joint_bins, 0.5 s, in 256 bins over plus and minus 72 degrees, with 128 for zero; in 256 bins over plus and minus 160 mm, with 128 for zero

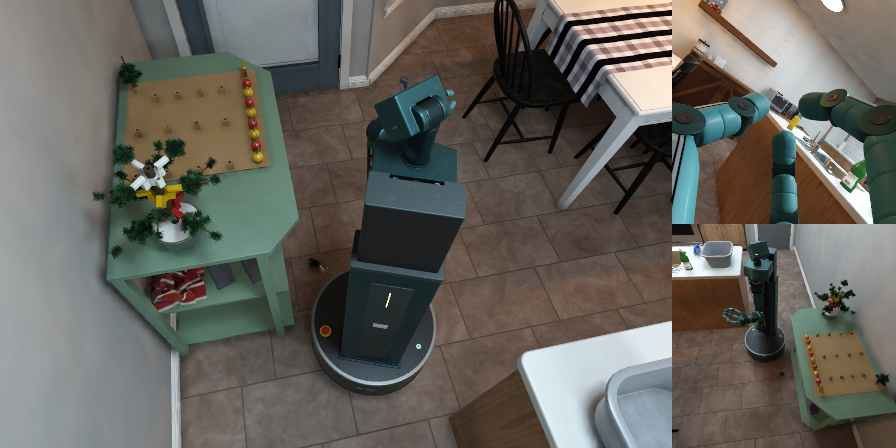R joints -21 21 142 -64 -70 84, 439 -106 1090, 18 -90 39, -98 -12 16, 25, tips 0 -21 152, 18 10 152, -18 10 152. Torso joints 446. Base. Camera -679 94 2048, 53 7 -85, 16 -99 2

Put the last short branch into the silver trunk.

128 128 128 128 128 128 43 128 128 128 128 128 128 128 128 128 92 128 128 128
